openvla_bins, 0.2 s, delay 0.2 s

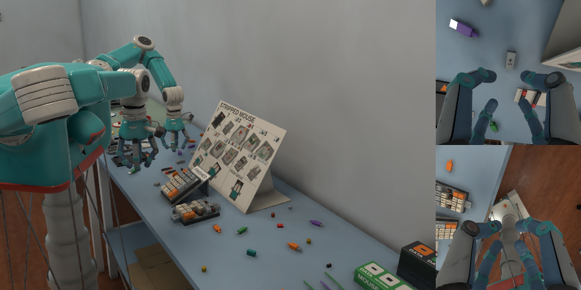R -208 48 1073, 0 93 36, -99 4 -11, 29, tips 0 -21 123, 22 0 123, 0 21 123, -21 0 123. L -175 6 1680, 0 93 36, 100 2 -4, 49, tips 0 31 123, 30 0 123, 0 -31 123, -31 0 123. Base. Camera 702, 1 -93 -37

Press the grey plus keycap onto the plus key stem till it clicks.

128 128 128 128 128 128 59 128 128 128 128 128 128 128 128 128 128 128 128 129 133 131 128 128 128 73 128 126 128 125 128 128 128 130 128 130 128 128 128 128 128
